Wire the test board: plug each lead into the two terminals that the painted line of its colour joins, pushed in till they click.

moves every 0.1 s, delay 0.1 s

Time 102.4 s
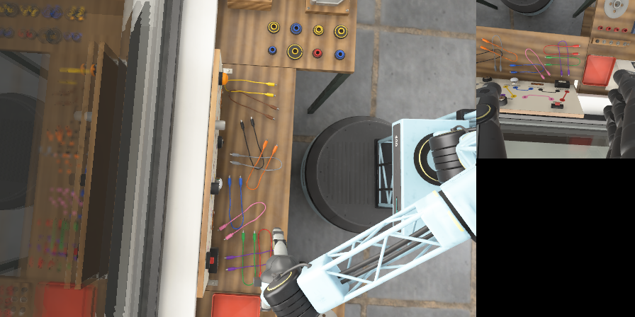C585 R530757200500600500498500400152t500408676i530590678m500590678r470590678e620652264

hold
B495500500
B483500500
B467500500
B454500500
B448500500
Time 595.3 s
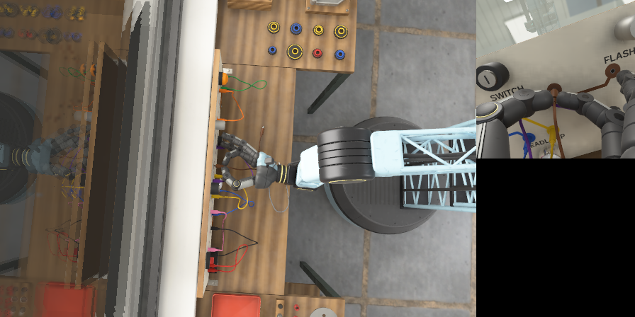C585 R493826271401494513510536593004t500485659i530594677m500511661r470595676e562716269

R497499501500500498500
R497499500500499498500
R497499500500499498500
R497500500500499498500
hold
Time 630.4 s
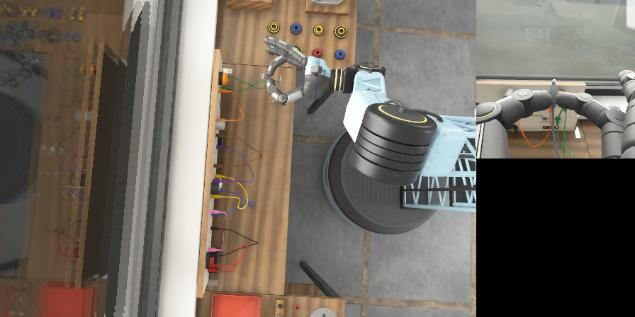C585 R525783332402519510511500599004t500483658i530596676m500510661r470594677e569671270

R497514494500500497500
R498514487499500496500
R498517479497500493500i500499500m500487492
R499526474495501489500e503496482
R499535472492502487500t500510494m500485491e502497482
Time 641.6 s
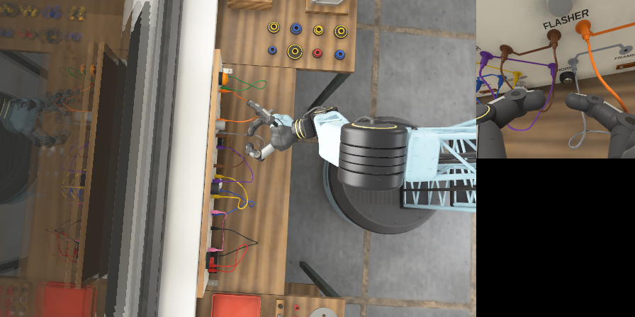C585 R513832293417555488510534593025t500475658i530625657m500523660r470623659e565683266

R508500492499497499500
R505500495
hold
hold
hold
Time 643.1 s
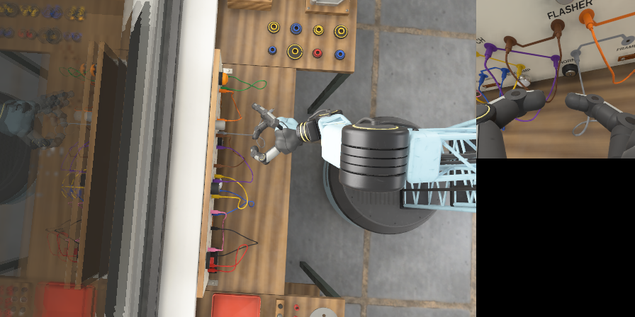C585 R517832291419557491514534593025t500475658i530625657m500523660r470623659e566682264

R510505508506520496500e505496471
R510505509506520496500e505497472
R510505507505520495500e506497471
R509505508504520495500e507498468
R509506508504520495500e507499469
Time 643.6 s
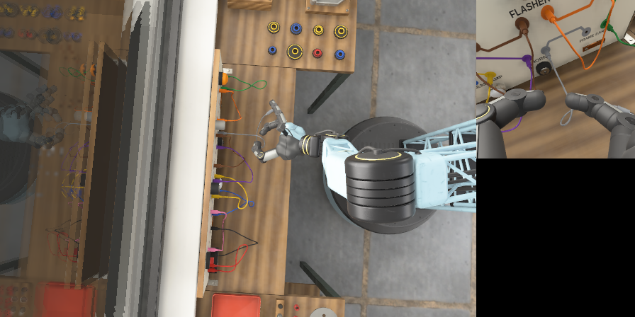C585 R522835296425562523546524586025t500475658i530625657m500523660r470623659e568680251

R509505508504520494500e508500470
R510506508504520494500
R509506508503520494500
R507507507503520494500
R506508508502519495500
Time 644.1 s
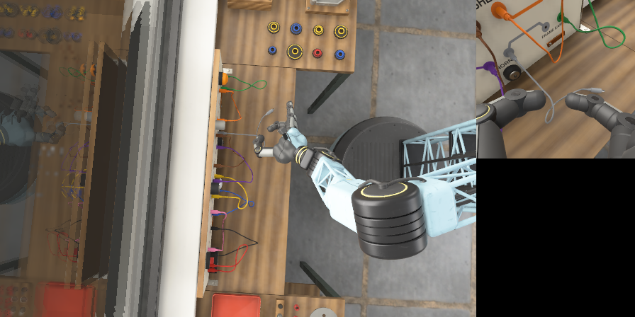C585 R527838300441566547572515568025t500475658i530625657m500523660r470623659e572681236

R504509507502517496500
R501510507502516496500e504516480
R500511507501515496500e499513495
R500511507501515497500e493508513
R501511508501515497500e487505532
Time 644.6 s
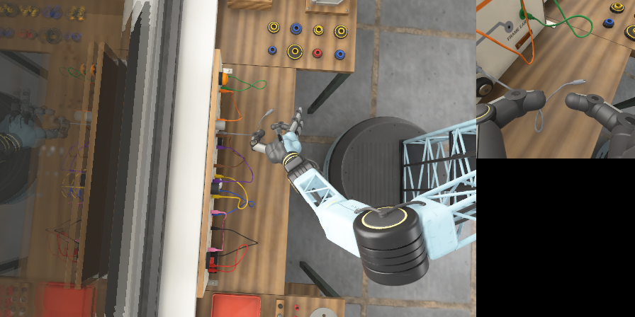C585 R529842304465568564590507543025t500475658i530625657m500523660r470623659e574687227

R501512509501516496500e485505541
R501512510501516496500e486507542
R501512509500517496500e487512541
R500512509500517497500
R500512509499517497500
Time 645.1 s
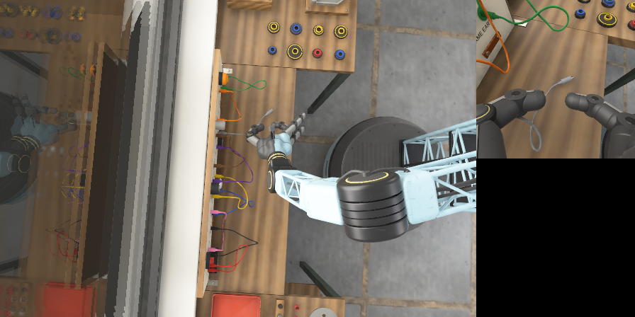C585 R530849309491568573599500512025t500475658i530625657m500523660r470623659e567691245

R501513509499516496500
R500512510499516496500
R501512509499517497500
R500512509499517497500
R500511508499515497500
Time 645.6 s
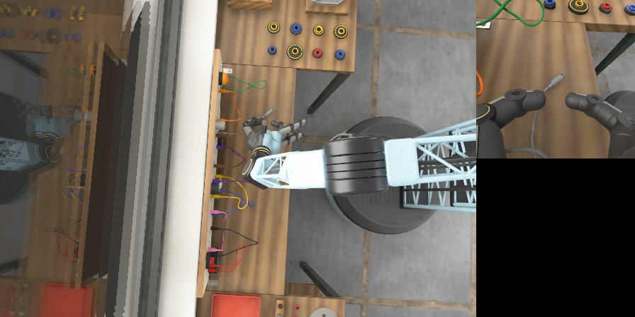C585 R531856314518569570598493481025t500475658i530625657m500523660r470623659e563701264

R500509507499512498500
R501507505499509498500
hold
R500501501
hold
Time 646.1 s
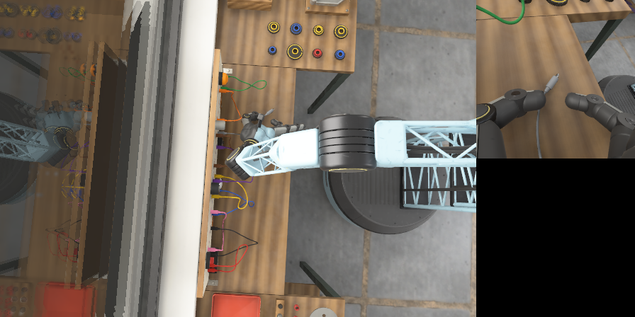C585 R532860317535569564592489463025t500475658i530625657m500523660r470623659e562710274

hold
R503504508500503501500
R505509514500506501500
R506512517500506501500
R506513514500505501500
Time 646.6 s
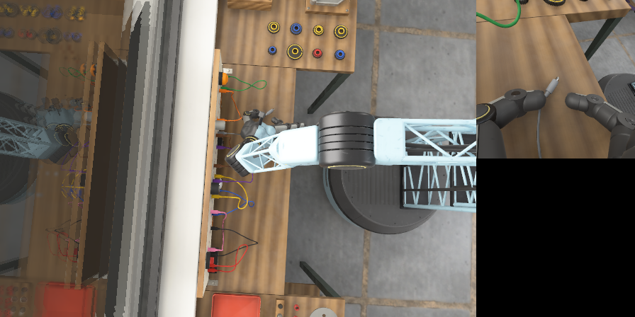C585 R533862320536569563591490459025t500475658i530625657m500523660r470623659e562712277

R504513509
R502510504500502500500
R501506501
hold
hold
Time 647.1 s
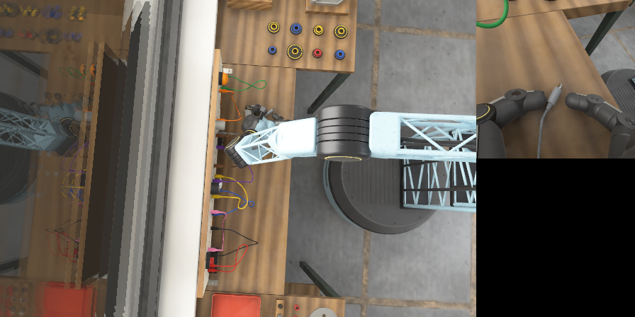C585 R534867324539569561588490454024t500475657i530625657m500523660r470623659e562718281

Rt500502501m500499501
Rt500505501m500496501
Rm500495500
Rm500495500
Rt500503501m500495500
Rm500495500
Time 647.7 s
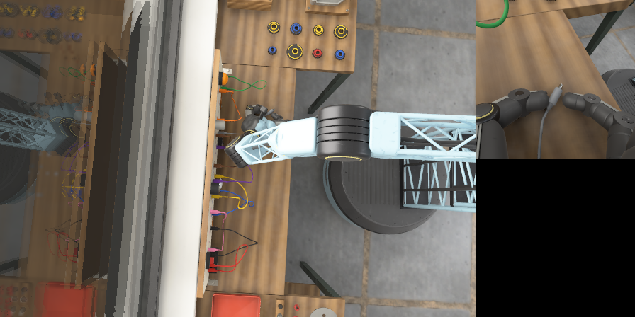C585 R534867324539569561588491454016t500479657i530625657m500519660r470623659e562717281

Rt500503500m500495500
Rt500503500m500495500
Rt500504500m500499500
Rt500505497i500497503m500490494r500500499
Rt500511493i500493506m500480486r500497503
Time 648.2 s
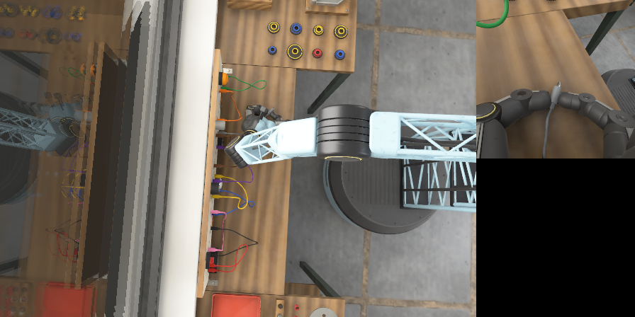C585 R534867324539569561588490454008t500482658i530625657m500513661r470623659e562717281

R501502500t500515489i500493506m500473479r500493506
R500500500t500515490i500492506m500474481r500491507
R500493500t500517490i500492506m500472481r500490508
R500485500i500492506m500472480e498484495
R499481500t500517489i500492505r500492506
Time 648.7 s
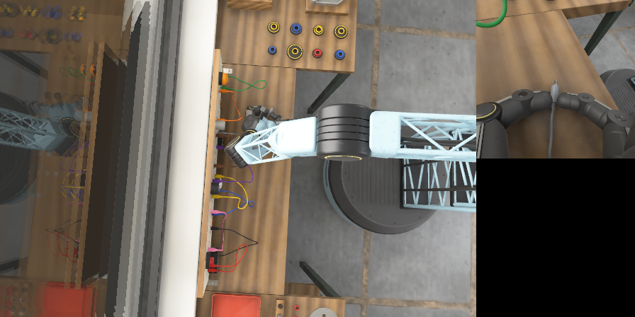C585 R535866324540569560588489454005t500484657i530615665m500512660r470617664e562717281

R500483499t500516491i500492505m500474483r500494504
R500489500t500513493i500492505m500479487r500493504
Rt500510495i500492505m500484491r500495503
Rt500509495i500492505m500485491r500496502
Ri500493503r500495503
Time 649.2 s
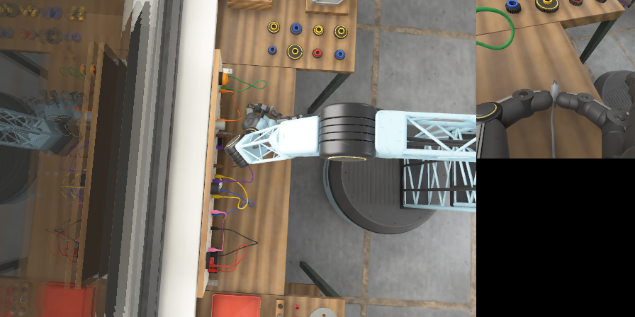C585 R534859324539569560588490454004t500484658i530603672m500511661r470605672e562710280

R500500500500499500500
R500497500500494501500
R501495499500489501500i500497501r500499500
R501494499500488501500t500510494i500498501m500483489
R501495499500489502500t500509495m500485491
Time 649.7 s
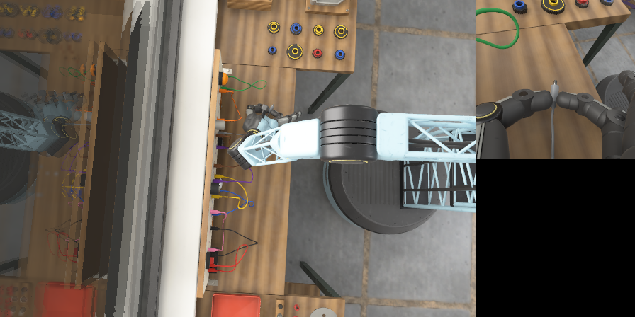C585 R534858324534570563592491461004t500484658i530596676m500511661r470600674e562707278

R501495500500490502500r500498501
R502495499500490501500r500496501
R501494499500490501500
R501495499499490501500
R501496500499490501500r500498501
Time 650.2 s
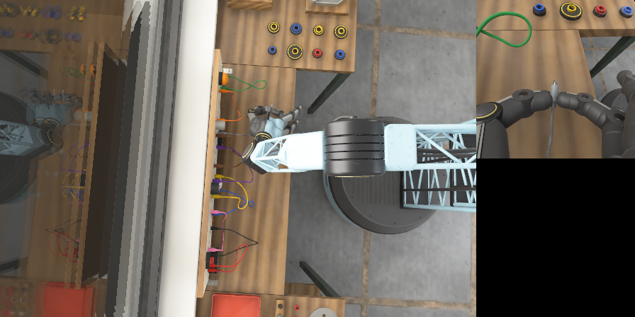C585 R534856324521570568597493478004t500484658i530594676m500511661r470597675e562699270

R500495500500490501500
R501495499500490501500
R501495499499490501500e503491479
R501495500499490501500e503493479
R501495499500490502500
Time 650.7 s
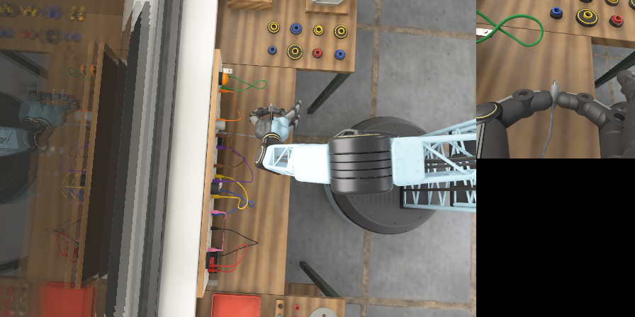C585 R535853323505571570600495498004t500484658i530594677m500511661r470595676e564694262

R501495499500490502500
R501495499499490501500
R500495500499490501500
R500495501499490501500
R501495500500490501500
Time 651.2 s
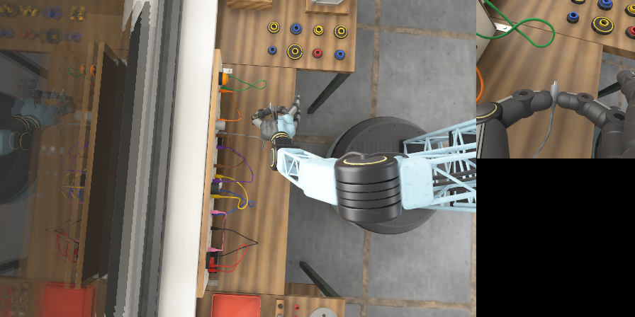C585 R534851323490572568599498517004t500484658i530594677m500511661r470595676e566691250

R501495499500490501500
R501495499499490501500
R501495501499490501500
R500495501499488501500e498487517
R499495501499487501500e495480539
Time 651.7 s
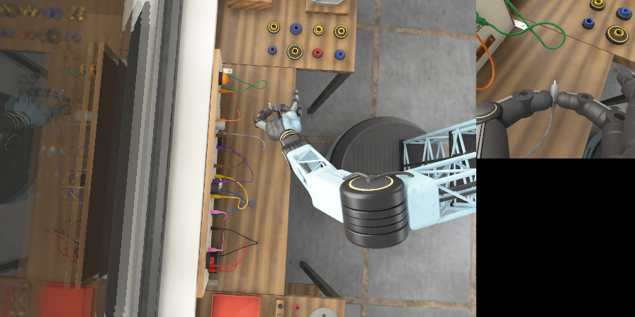C585 R534848323476573564594499535004t500484658i530594677m500511661r470595676e568690242

R497494501498485501500t500511494m500482489e494480554
R496493502498483501500t500513492m500479486e496481556
R495492502498481500500t500515491m500477484e499483548
R494493502498481500500t500516489m500474481e501486542
R494493502497481501500t500518488m500471479e502488540
